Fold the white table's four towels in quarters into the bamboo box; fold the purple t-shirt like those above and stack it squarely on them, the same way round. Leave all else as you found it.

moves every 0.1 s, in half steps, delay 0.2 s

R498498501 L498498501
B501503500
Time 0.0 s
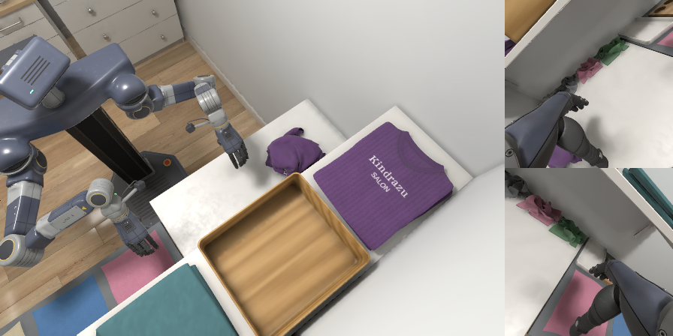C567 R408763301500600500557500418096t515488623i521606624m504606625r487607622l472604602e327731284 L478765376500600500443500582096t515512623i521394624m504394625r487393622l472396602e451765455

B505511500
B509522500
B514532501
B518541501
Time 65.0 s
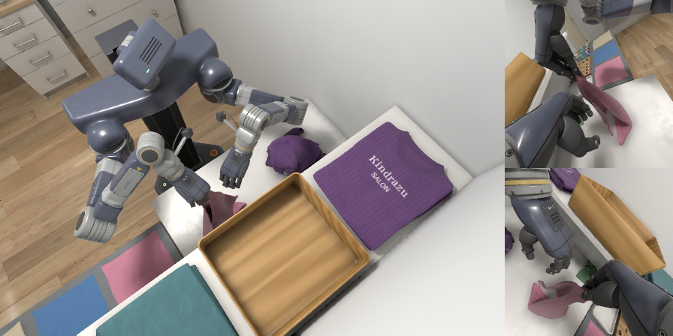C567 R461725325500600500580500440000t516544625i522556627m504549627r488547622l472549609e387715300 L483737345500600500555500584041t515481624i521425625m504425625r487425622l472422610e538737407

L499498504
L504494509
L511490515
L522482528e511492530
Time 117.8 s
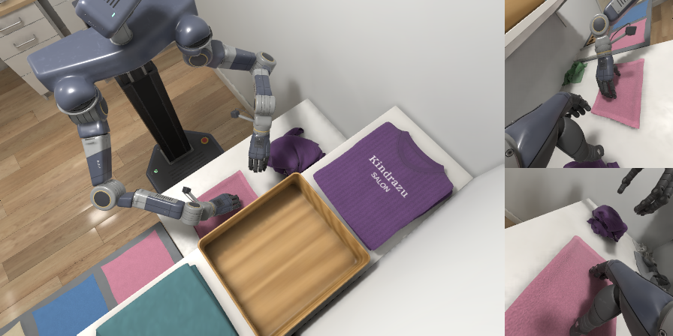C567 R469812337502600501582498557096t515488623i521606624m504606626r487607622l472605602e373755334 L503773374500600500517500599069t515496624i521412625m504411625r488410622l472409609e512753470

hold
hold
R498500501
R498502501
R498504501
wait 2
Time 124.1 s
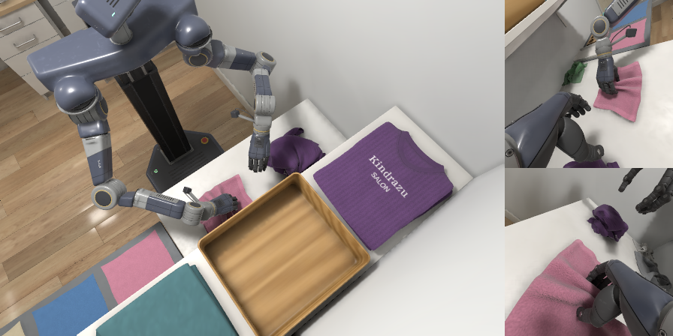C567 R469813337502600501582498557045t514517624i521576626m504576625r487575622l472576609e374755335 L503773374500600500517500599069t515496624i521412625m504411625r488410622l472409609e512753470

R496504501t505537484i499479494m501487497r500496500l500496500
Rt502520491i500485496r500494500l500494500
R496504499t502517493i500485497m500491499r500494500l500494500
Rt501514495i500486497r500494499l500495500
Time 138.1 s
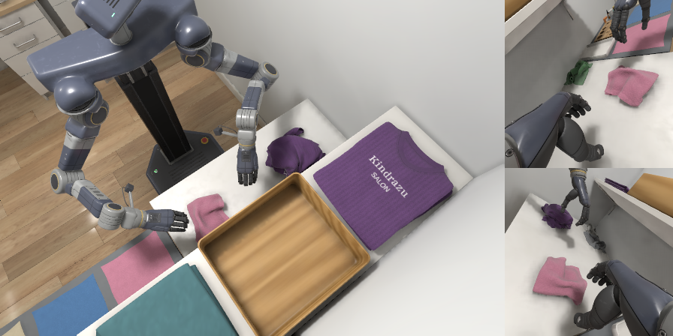C567 R427778315520598501598480504070t515505624i521589625m504589625r487590622l473590609e331760350 L490776359500600500501500600068t515495624i521412625m504412625r488411622l472410609e514753457

R491492502499506496500 L455532458498478500500t500498500i500502500r500502500
R489492502499506498500 L458534461499480498500t500499500m500501500r500501500
R487492501500506498500 L460536463500480500500t500498500r500501500l500501501e477510451
R487492501501504496500 L463538468500480500500t500499500m500501500e476510455
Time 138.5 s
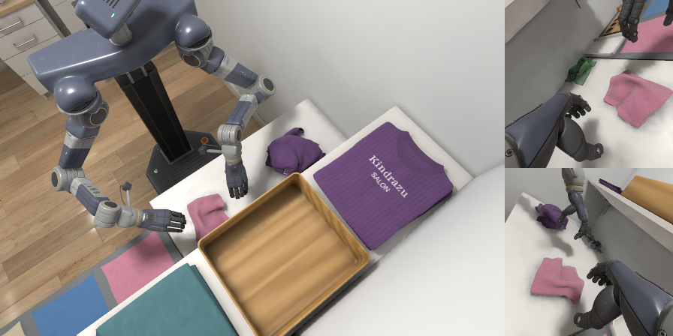C567 R425777315523597500597477500070t515505624i521589625m504589625r487590622l473590609e330762353 L480783349500600500485500599065t515493624i521413625m504413625r488413622l473411609e510756443

R489492502499504496500 L463540473498480500500t500498500i500501500r500501500e473514460
R487492501499506496500 L465542475498480500500t500499500m500501500l500499500
R484492504499506494500 L466544477500482500500t500499500r500502500l500501500
R480492505499506494500 L469552482500484500500i500501500m500502500l500499499
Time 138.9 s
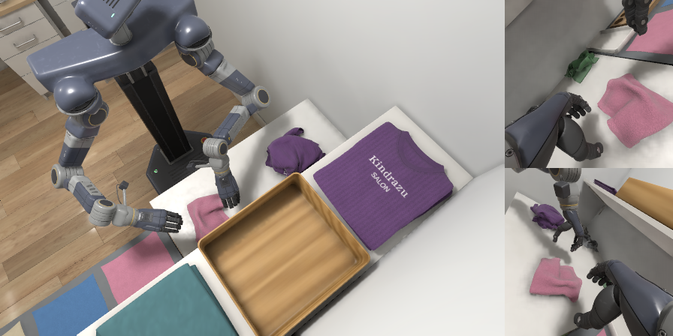C567 R422775314526597499596474495070t515505624i521589625m504589625r487590622l473590609e328764357 L471793340500600500468500595062t515491624i521415625m504414625r488414622l472412609e503760431

R478492507500506492500 L477560486498484500500l499499499
R483490504498506491500 L487560493l499499499
R490490500498506493500 L496550501l499498499e488512505
R494492499499504496500 L501536502500500500500l500499499
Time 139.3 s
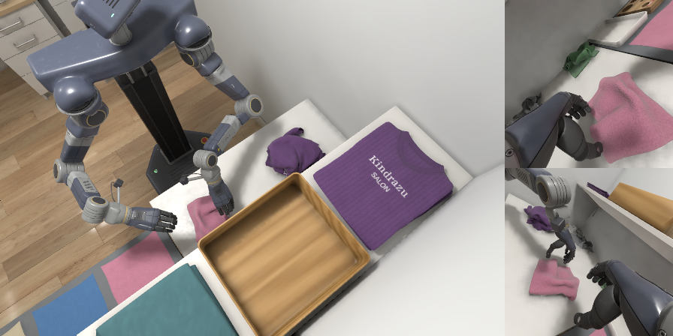C567 R418774315531595497595469491070t515505624i521589625m504589625r487590622l473590609e327766362 L466804337500600500458500591060t515491624i521415625m504416625r488415622l473415610e498763427

R498496501500504498500 L503522503l499497499
R500498502 L500510502
hold
hold
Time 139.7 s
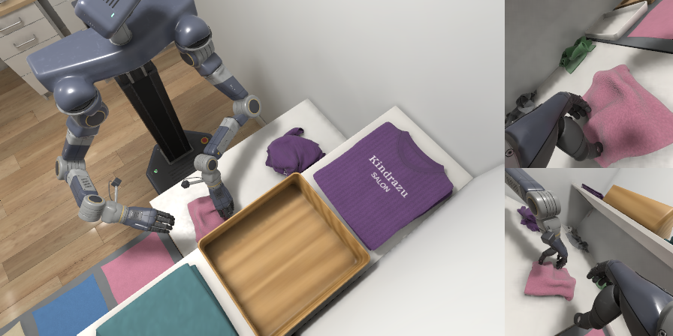C567 R417773314534594496593466488070t515505624i521589625m504589625r487590622l473590609e327768366 L466811337500600500458500591060t515491624i521415625m504416625r488415622l473417611e496765429

hold
Lt500500501
Li500500501
R501498504 L501498504
hold
L501500502r500503500
Lt500491499i500505499m500503499r500505500l500501498
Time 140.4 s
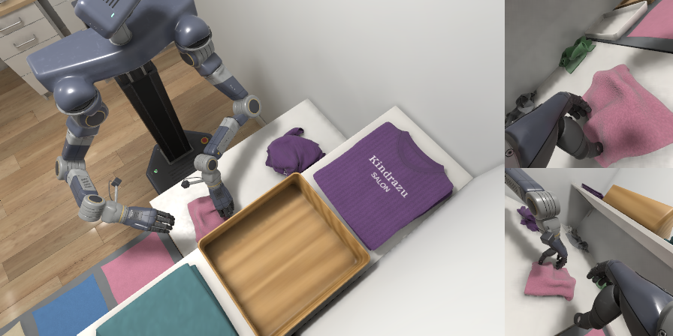C567 R417772315534594496593466488070t515505624i521589625m504589625r487590622l473590609e327768365 L466811337500600500458500591060t515491625i521415626m504416625r488415622l473417611e496765429

Lt501480497i500510499m500505499
Lt502472494i499515498m500509499r500504500l500503498
Lt501483497m500509500r500507500l499506499
R501498502 Lt502479494i500516497m501513499r500510500l499509500
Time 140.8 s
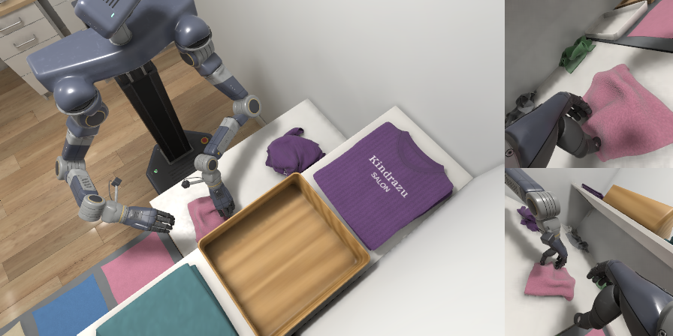C567 R417772315534594496593466488070t515505624i521589625m504589625r487590622l473590609e327768366 L466811337500600500458500591035t516473622i521425625m504421624r488420622l473419609e496765429

Lt503472488i500520495m501515497r500510500l500509500
Lt503473487i500519495m500514497r500508500l500508500
Lt502479489i499516494m500511497r500508500l500508500
Lt503480489i499519494m500508499r500507500l500507500
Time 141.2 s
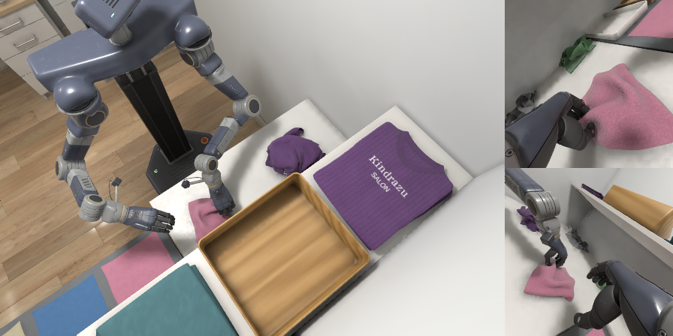C567 R418772315534594496593466488070t515505624i521589625m504589625r487590622l473590609e327768365 L466811337500600500458500591002t517454618i521438623m505436622r488431622l472428609e496765429

Lt503479488i499520493m500508498r500506500l500506500
Lt503478487i500521493m500509498r500505500l500505500
Lt503476486i500522492m501509497r500504500l500504500
Lt504475485i500523491m501509497r500504500l500504500
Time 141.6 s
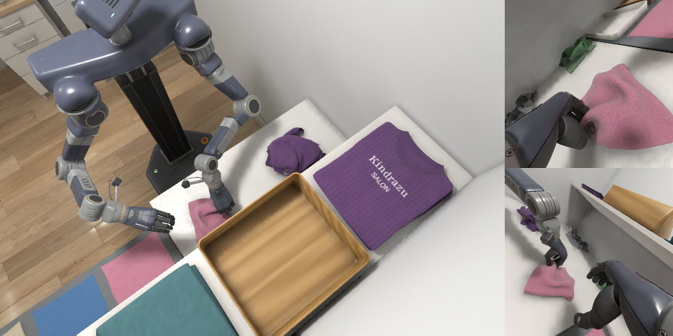C567 R418772314534594496593466488070t515505624i521589625m504589625r487590622l473590609e327768365 L466811337500600500458500591000t517454618i520438624m504441623r488439622l472437609e496765429

Lt503474485m501510497r500503500l500503500
Lt503473484i499524490r500503500l500503500
Lm500510496
Lt502472483i497525489m500510495r500503500l500502500
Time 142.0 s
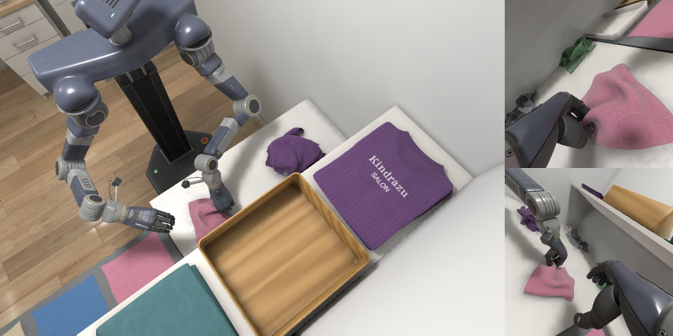C567 R418772314534594496593466488070t515505624i521589625m504589625r487590622l473590609e327768365 L466811337500600500458500591000t517454619i521438625m504443624r488443622l472442609e496765429

L500492502i490521491m500510496l500503500
L498482501i492522491m501511496r500502500
L496466499t506474484i495524490r500502500
L494452499m502512495r500502500l501502500
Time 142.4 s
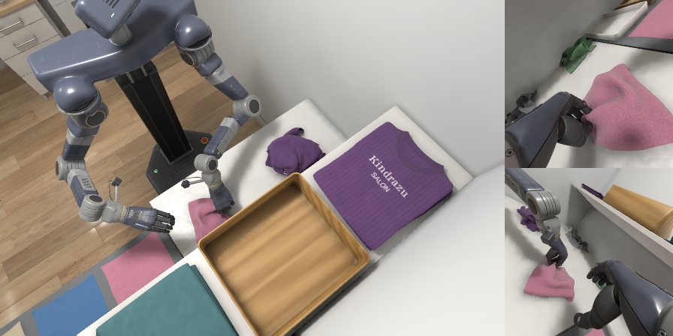C567 R418772314534594496593466488070t515505624i521589625m504589625r487590622l473590609e327768365 L466810337500600500458500591000t515450618i528444625m503444624r488447622l472445609e496765428

L495438497t506473483i493522489m501512494e512478476
L497430497i494524489m501513494r500502500l500502500e513472472
L496428499e511472472
L498428500t508473483i496525488e511472474
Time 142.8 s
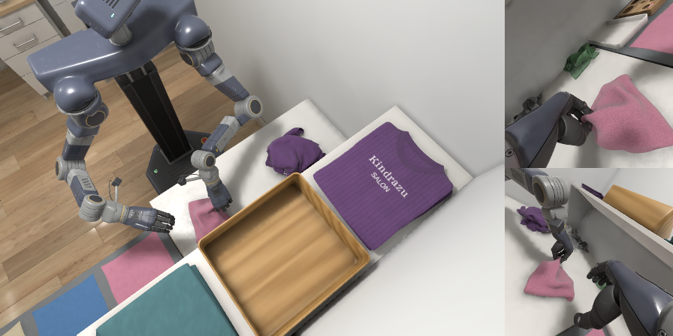C567 R418772314534594496593466488070t515505624i521589625m504589625r487590622l473590609e327768365 L465799336500600500458500591000t513449619i524442625m503444625r488449622l473447609e497762425

L500428500498500500500i496526488l500501500e510470476
L500428500t508472482m502514494r500501499
L501428502496502499500
L503428503492504498500i497527487l500501500
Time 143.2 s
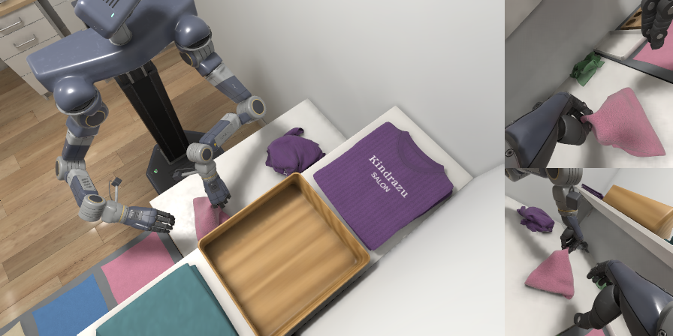C567 R418772314534594496593466488070t515505624i521589625m504589625r487590622l473590609e327768365 L465781335501600499458501591000t512449619i522442626m502444625r488450622l472448609e500754418

L505428503492504498500t509471481r500501500
L509428504493504496500i497528487e517468488
L509428506493504496500e519466488
L511428507492504498500m504514493e515468491
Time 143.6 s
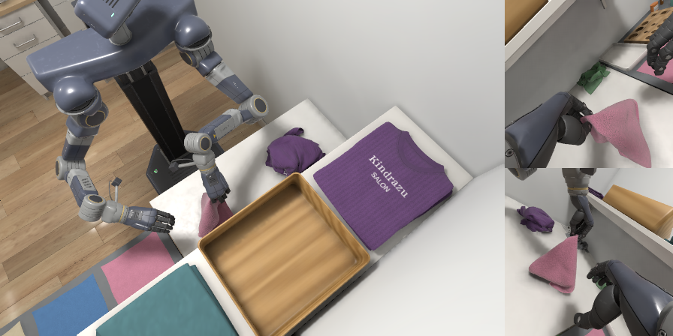C567 R418772314534594496593466488070t515505624i521589625m504589625r487590622l473590609e327768365 L466765335503600494461507592000t512449619i522442626m501445625r488451621l472449609e503749416

L513430507492504498500l500501500e514470493
L515430508493504496500e514468493
L517436508493504496500m503515493e512472495
L515444508492504498500e513476499
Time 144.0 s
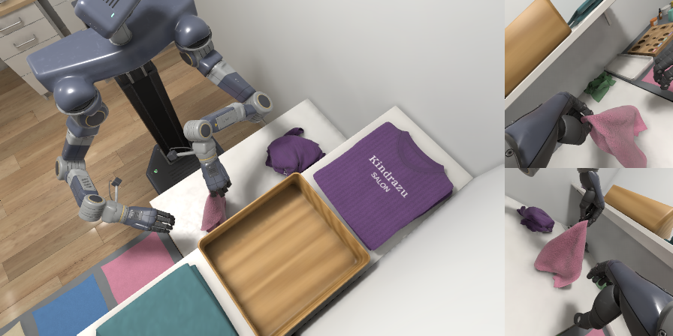C567 R418772315534594496593466488070t515505624i521589625m504589625r487590622l473590609e327768365 L469750336505599488464513592000t512450620i523442626m502445626r488452621l472450609e506741414

L511460507
L507474504498500500500
L501488502498500500500i496528486
hold
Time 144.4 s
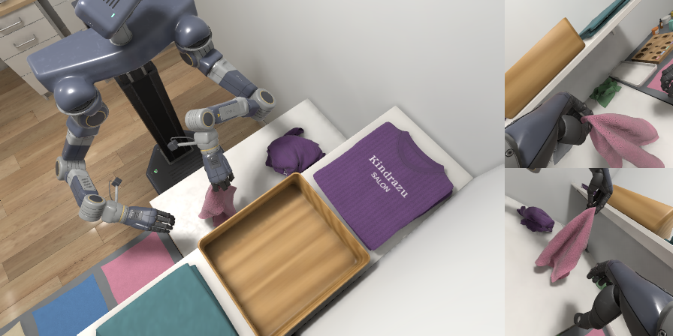C567 R418772315534594496593466488070t515505624i521589625m504589625r487590622l473590609e327768365 L471740337506599484466517592000t512450620i523442627m500445626r488452621l472450609e508737413

hold
hold
hold
hold
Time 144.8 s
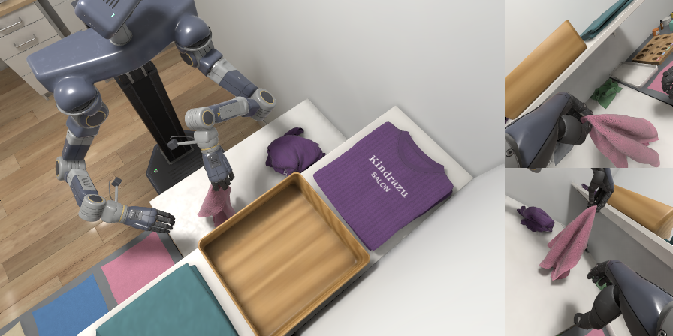C567 R418772314534594496593466488070t515505624i521589625m504589625r487590622l473590609e327768365 L471740337506599484466517592000t512450620i523442626m500445626r488452621l472450609e508737413

hold
hold
hold
hold
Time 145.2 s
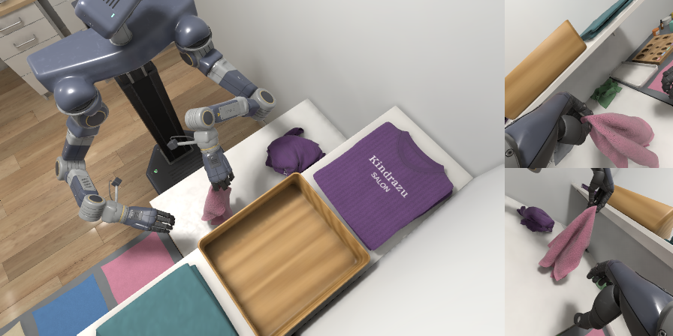C567 R418772314534594496593466488070t515505624i521589625m504589625r487590622l473590609e327768365 L471740337506599484466517592000t512450620i523442626m500445626r488452621l472450609e508737413

hold
hold
hold
hold
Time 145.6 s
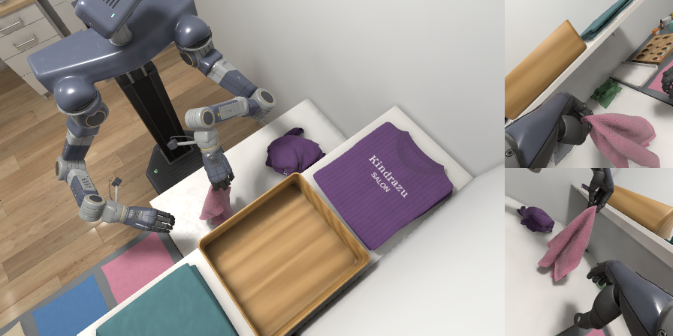C567 R418772314534594496593466488070t515505624i521589625m504589625r487590622l473590609e327768365 L471740337506599484466517592000t512450620i523442626m500445626r488452621l472450609e508737413

hold
hold
hold
hold
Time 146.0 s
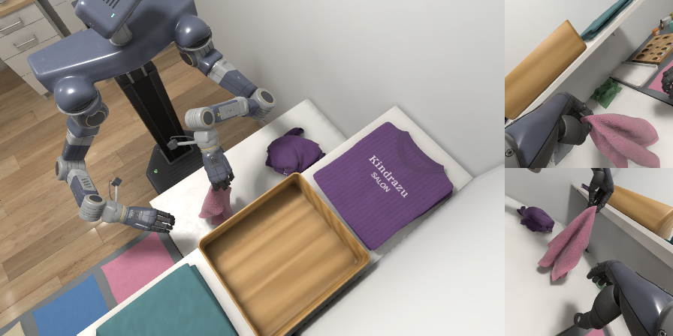C567 R418772314534594496593466488070t515505624i521589625m504589625r487590622l473590609e327768365 L471740337506599484466517592000t512450620i523442626m500445626r488452621l472450609e508737413

hold
hold
hold
hold
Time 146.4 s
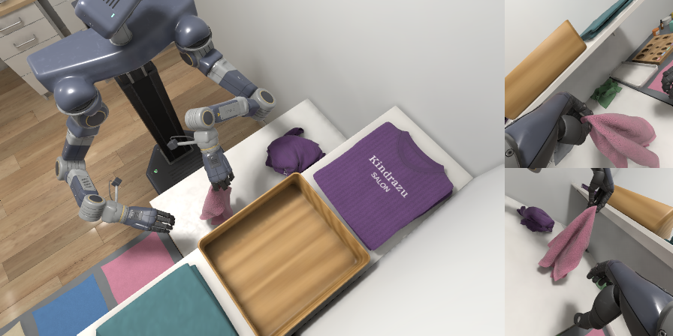C567 R418772314534594496593466488070t515505624i521589625m504589625r487590622l473590609e327768365 L471740337506599484466517592000t512450620i523442626m500445626r488452621l472450609e508737413

hold
hold
hold
hold
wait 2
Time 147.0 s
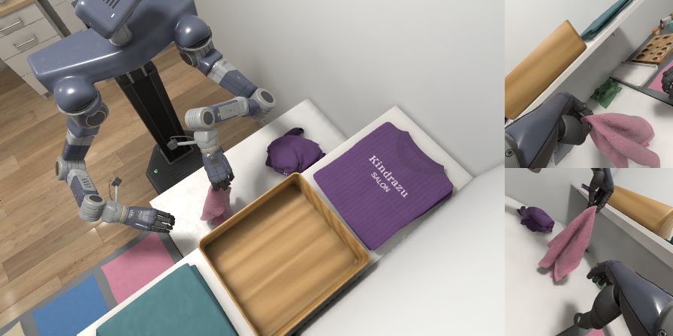C567 R418772314534594496593466488070t515505624i521589625m504589625r487590622l473590609e327768365 L471740337506599484466517592000t512450620i523442626m500445626r488452621l472450609e508737413

hold
hold
hold
hold
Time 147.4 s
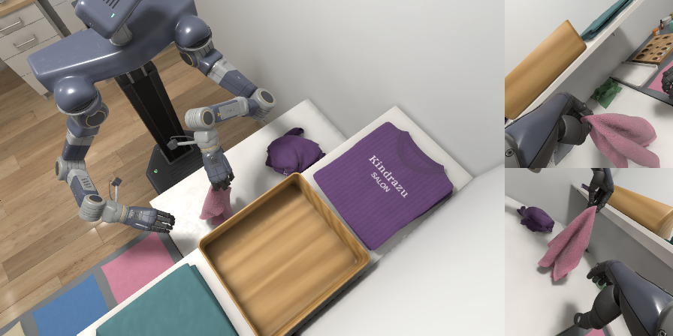C567 R418772314534594496593466488070t515505624i521589625m504589625r487590622l473590609e327768365 L471740337506599484466517592000t512450620i523442626m500445626r488452621l472450609e508737413

hold
L501498504500502500500
R500498502502500499500 L501496504500504500500
R500498502505500497500e496496499 L501492504500506500500
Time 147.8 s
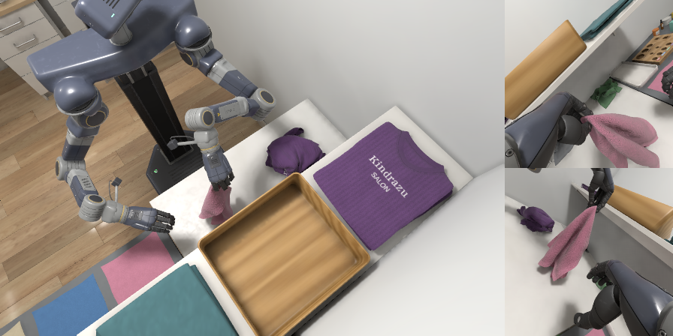C567 R418772314534594496593466488070t515505624i521589625m504589625r487590622l473590609e327768365 L471740337506599484466517593000t512450620i523442626m500445626r488452621l472450609e508737413

R500496502507502496500 L501488504500510500500
R498496501512504495500t500501500i500499500m500499500r500499500l499500500 L501484506500516500500
R497496503516506494500 L502480507502522500500
R498494501516506492500 L502476507502524500500
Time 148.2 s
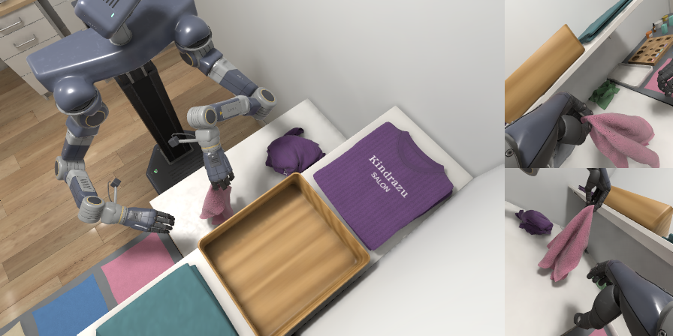C567 R417772315537593501592464484069t515505624i521589625m504589625r487590622l473590609e327767365 L471738337505599484474517595000t512450620i523442626m500445626r488452621l472450609e509737415

R500494502519506490500l500501500 L502476509502524500500
R500494502519506490500t500502500i500498500r500499500 L500478508502526499500
R498496501518506492500t500501500i500499500m500499500 L501478506502526499500
R497496503518506492500t500501500i500499500r500499500 L500478508502524500500
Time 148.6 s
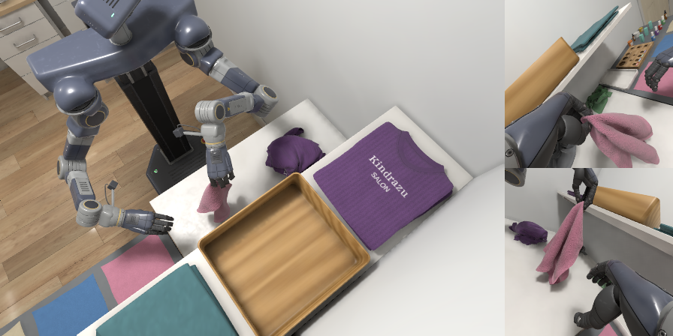C567 R418771315543589512588461475068t515506624i521588625m504588625r487589622l472590609e328769367 L471733338502599485493515599000t512450620i523442626m500445626r488452621l472450609e511735416

R497494503518506492500m500499500 L500478508502524500500
R498496501516506492500t500501500i500499500r500499500l500499500 L500478508502524500500
R499496504516504492500m500499500 L501478506502524500500
R497496503518506492500r500499500l500499500 L501478506502526500500t509470480e506486501
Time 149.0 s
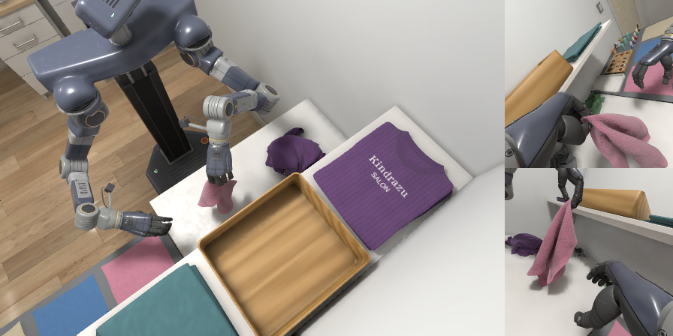C567 R417770315549584522585460465066t515506624i521587625m504587625r487588622l472589609e329770368 L471728340500599487511513599000t512450620i523442626m500445626r488452621l472450609e512733416

R497496503519506490500t500501500m500499500 L500480508502526500500e506484501
R499496504519506490500i500499500r500499500l500499500 L498480508502524500500
R499496504518506492500t500501500m500499500e499502504 L498480508502524499500
R497496503518506492500t500501500r500499500 L499480506502526499500
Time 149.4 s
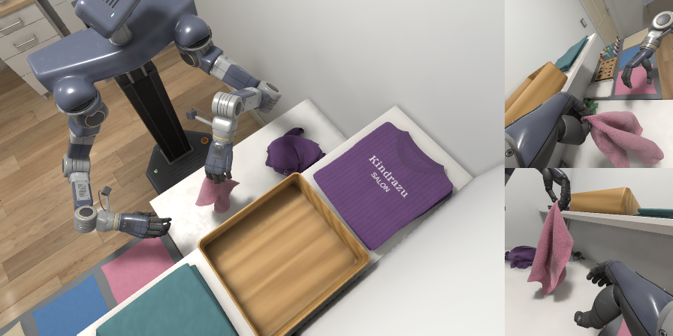C567 R417769316556577532580460456064t515507624i521586625m504587625r487587622l473588609e330772370 L471724341497599489530511595000t512450620i523442627m500446626r488452621l472450609e513730416

R497496503518504492500t500506500i500496500m500498500 L499480506502526500500
R499498504516504492500t500501500i500499500m500500501r500499500l500499500 L498480508502524500500
R499498504516506492500m500499500 L498480508502524500500
R499496506518506492500t500499500i500501500m500498500r500498500l500499500 L496482507502524500500
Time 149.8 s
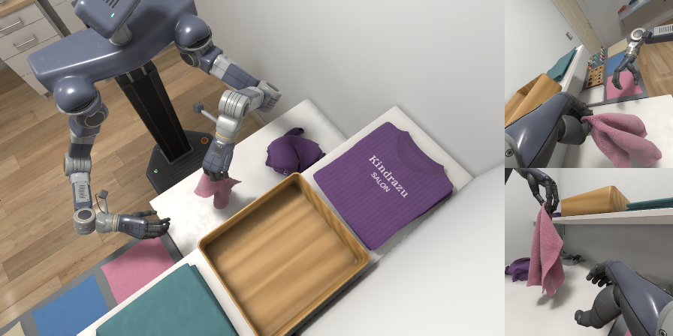C567 R417768317562568540576462447059t515511624i521583625m504585625r487586622l473587609e331773371 L471720342496600491548510587000t512450620i523442627m500446626r488452621l472450609e513727414

R499496506518506492500 L497480505500524498500
R499498506516506492500i500499500m500499500l500499500 L497482505500526498500
R499498506516506492500t500506500i500497500m500499500 L496482507500526498500
R501498506516506492500t500501500i500499500r500499500l500499500 L496482507500524498500
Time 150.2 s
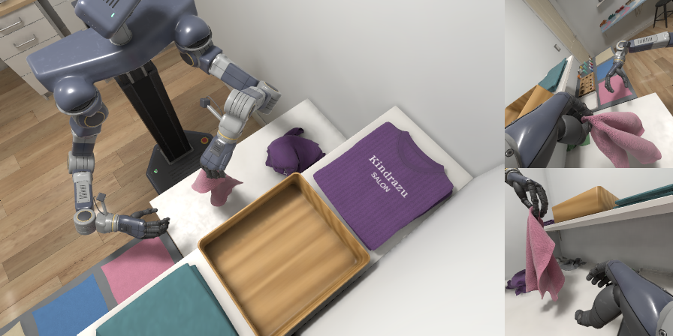C567 R417768317567558546571466439060t515510624i521584625m504584625r488584622l473586609e333775375 L470716342495600493564508577000t512450620i523442627m500446626r488452621l472450609e511724411

R501496506516504492500t500506500i500496500m500497500 L496482507500524498500
R502496507518504492500t500501500i500499500m500499500r500498500l500499500 L496482507502524499500
R502498507518506492500t500499500m500499500 L494482507502526499500e499468494
R502498509516506492500t500498500m500499500r500498500l500499500 L494482507500526498500e504460499
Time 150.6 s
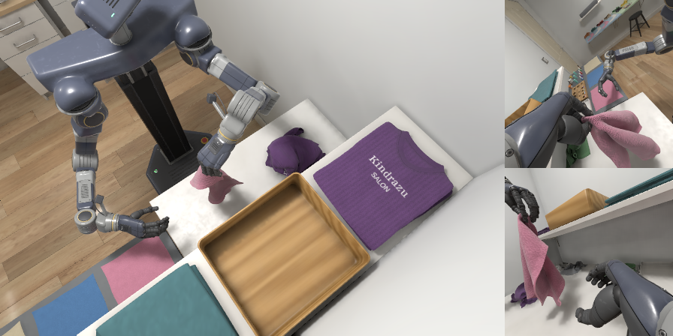C567 R417767319573547550566471431052t515514624i521581625m504582625r488583622l473585609e335777378 L469712343495600495577507564000t512450620i523442627m500446626r488452621l472450609e510720408

R502498511516504492500t500499500e506506516 L496482507500524498500e499468496
R503498511516504494500t500501500i500499500l500499500 L496484507500524498500e496472493
R504498509516506494500e505502505 L494484507500524498500e499466498
R504498509516506492500r500499500l500499500e518512519 L494482507500524498500e499460498
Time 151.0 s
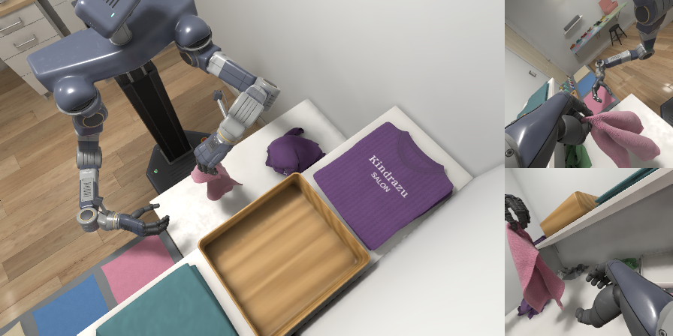C567 R418766320577537552563476426054t515513624i521581625m504581625r488582622l473584609e337778381 L468709344496600496587505550000t512450620i523442627m500446626r488452621l472450609e510714408

R503498511516506492500t500506500i500497500m500498500l500499500e537518524 L494484507500524498500e495460497
R505498514516504492500t500501500i500499500m500499500r500498500l500498500e545518526 L494484507500526498500e493462496
R505498514516504492500t500508499i500496500m500497499l500499500e548516524 L494484507500526498500e491462494
R505498512516506494500t500500499i500499500m500499500l500499500e550514525 L494484507502524499500e489462493
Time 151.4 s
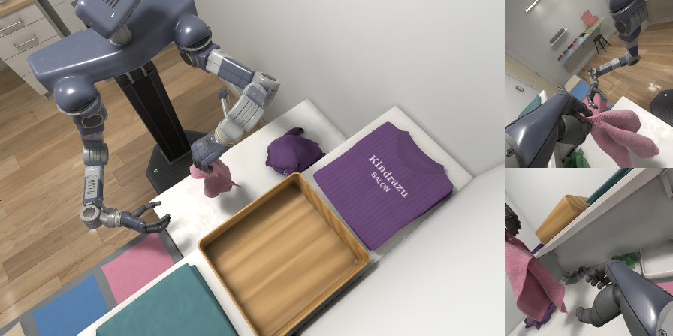C567 R419766322581526553558482420049t515516624i521579625m504580625r488581622l473582609e341781386 L467706345497600497595503532000t512450620i523442627m500446626r488452621l472450609e510706407

R505498512516506494500t500498500m500499500e550512525 L494484507502524499500e485462492
R505498514516504492500t500497500m500499500r500499500l500499500e550510523 L492484506500526498500e483464492
R505498514516504492500t500499501m500499500e548508522 L492486506500524498500
R505498514516504492500m499500500r500498500l500498500e544504523 L492486506500524498500
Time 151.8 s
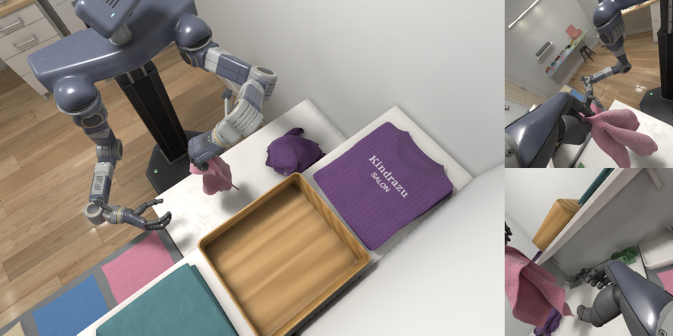C567 R421765324585512552553491416047t515516624i521578625m504578625r488579622l473581609e356785394 L466702346498600499599502511000t512450620i523442627m500446626r488452621l472450609e507695406

R505500512516504494500t500506500i500497500m500499500l500499500 L492486506500522498500e479478487
R504500509512504495500t500501500i500499500 L493488504500518498500e484466498
R502498509507504496500t500499500 L497492505500514498500e489466503
R502498507505502497500 L497494505500508498500e493478502
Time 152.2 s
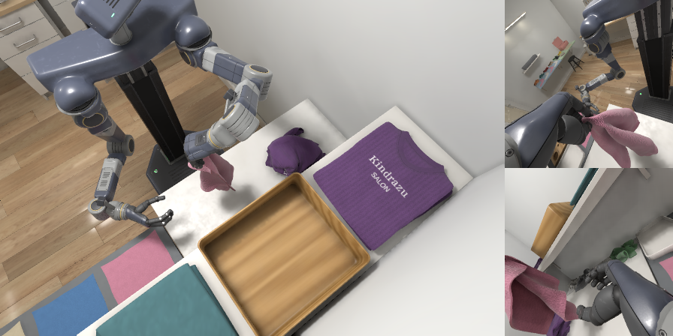C567 R422765326587502550550498413043t515519624i521576625m504577625r488578622l473580609e365785399 L464699347500600500600500495000t512449620i523442627m500446626r488452621l472450609e503690404

Le496490499
L500500502500502500500
hold
R499498504
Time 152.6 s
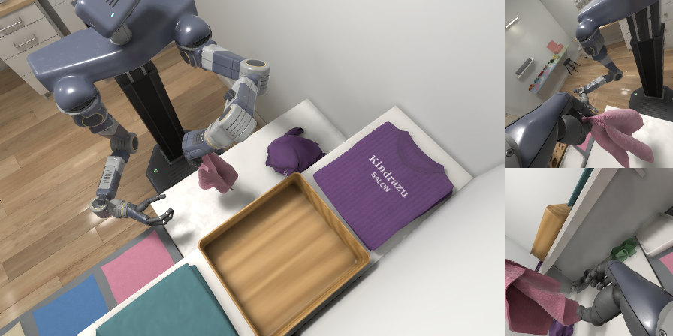C567 R422764327587500549549499413045t515517625i521577625m504577625r488577622l473580609e367785400 L464699347500600500600500491000t512450620i523442627m500446626r488452621l472450609e502687404

R499498504
L499498504
hold
hold
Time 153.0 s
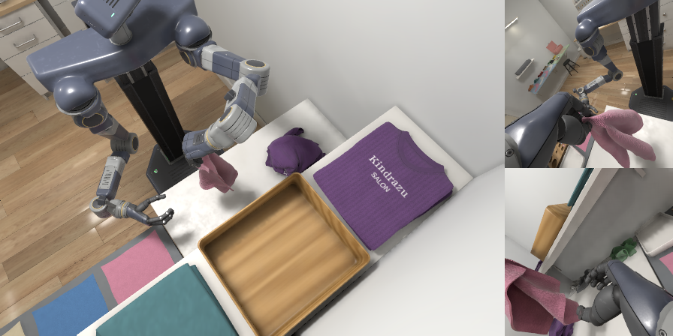C567 R422764327587500549549499413045t515517625i521577625m504577625r488577622l473580609e367785400 L464699347500600500600500491000t512450620i523442627m500446626r488452621l472450609e502687404

L497498503
hold
hold
hold
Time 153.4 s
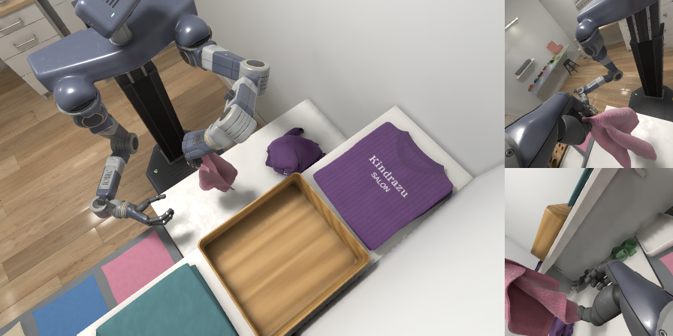C567 R422764327587500549549499413045t515517625i521577625m504577625r488577622l473580609e367785400 L464699347500600500600500491000t512450620i523442627m500446626r488452621l472450609e502687404

hold
hold
L499500504
hold
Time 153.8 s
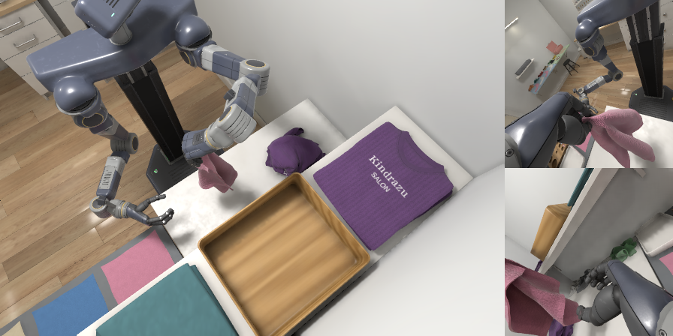C567 R422764327587500549549499413045t515517625i521577625m504577625r488577622l473580609e367785400 L464699347500600500600500491000t512450620i523442627m500446626r488452621l472450609e502687404

hold
hold
hold
hold
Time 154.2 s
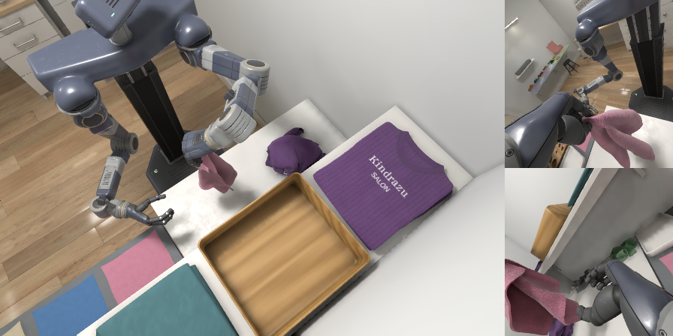C567 R422764327587500549549499413045t515517625i521577625m504577625r488577622l473580609e367785400 L464699347500600500600500491000t512450620i523442627m500446626r488452621l472450609e502687404

hold
hold
hold
L500498502500498500500
